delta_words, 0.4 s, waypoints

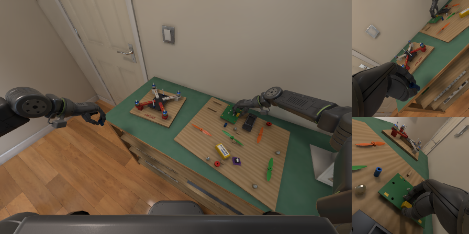R 368 522 462, 0 100 0, -78 0 62, 17, tips 13 24 105, 20 54 106, 5 54 105, -8 34 55, -18 32 50. L -320 388 301, 0 100 0, -57 0 -82, 4, tips 13 -30 104, 20 -50 105, 5 -43 105, -8 -36 47, -18 -35 43. Base. Head 0 50. Camera 560, 0 77 64, 100 0 0

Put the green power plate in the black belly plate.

R right 1 down 1 near 1 tipaway 0 close 8t500501499i500494499m500492499l500500499 L right 1 ccw 1 close 4t503491497i498507497m500501499r500501501l501501501 B500500500
